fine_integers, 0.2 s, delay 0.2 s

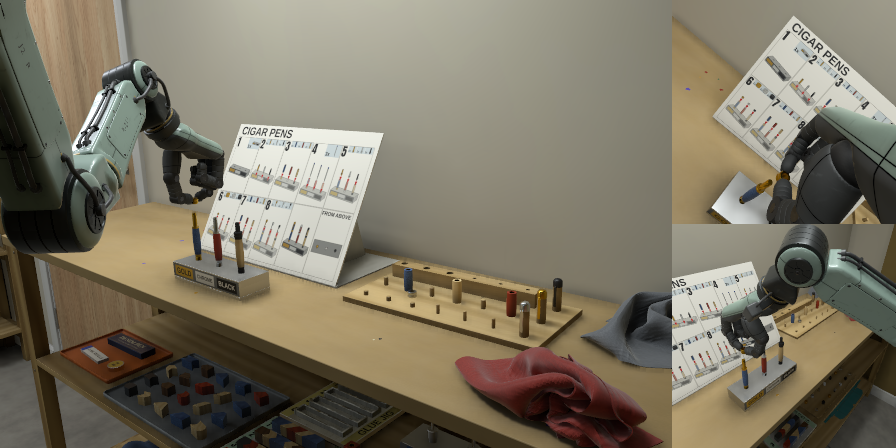R 402 488 150, 2 1 -100, 89 45 2, 3, tips 23 39 128, 25 69 130, 8 54 75, -13 52 68. Camera 134 -702 414, 41 88 -26, 90 -43 -4
40190,48777,14977,16443,26625,227,294,2275,3941,12808,2489,6883,13046,798,5408,7525,-1334,5210,6770

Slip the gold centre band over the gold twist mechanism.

40106,49011,14283,16285,26567,41,10,2333,4367,12604,2491,6503,12819,798,5368,7596,-1333,5218,6773
